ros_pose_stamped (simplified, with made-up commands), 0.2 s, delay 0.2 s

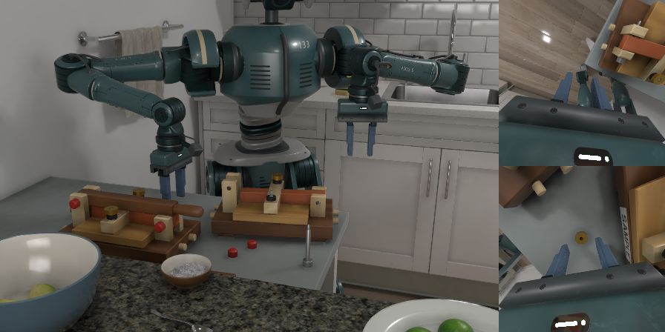R 276 -330 55, 0 0 -100, 74 -68 0, 49. L 400 100 168, 1 0 -100, -37 -93 0, 35. Base. Camera 1537 -494 543, -91 26 -31, 27 96 -1
right_pose: {position: {x: 0.2761, y: -0.3303, z: 0.0549}, orientation: {x: 0.916, y: 0.402, z: 0.002, w: 0.000}}
right_gripper: {position: 0.0493}
left_pose: {position: {x: 0.3996, y: 0.1005, z: 0.1676}, orientation: {x: -0.982, y: 0.188, z: -0.002, w: 0.002}}
left_gripper: {position: 0.0350}
base: {forward: 0.0000, left: 0.0000, turn_left: 0.000}

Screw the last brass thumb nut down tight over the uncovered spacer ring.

right_pose: {position: {x: 0.2754, y: -0.3293, z: 0.0389}, orientation: {x: 0.916, y: 0.401, z: 0.002, w: 0.000}}
left_pose: {position: {x: 0.3994, y: 0.1002, z: 0.1676}, orientation: {x: -0.982, y: 0.188, z: -0.002, w: 0.002}}
base: {forward: 0.0001, left: 0.0001, turn_left: 0.000}
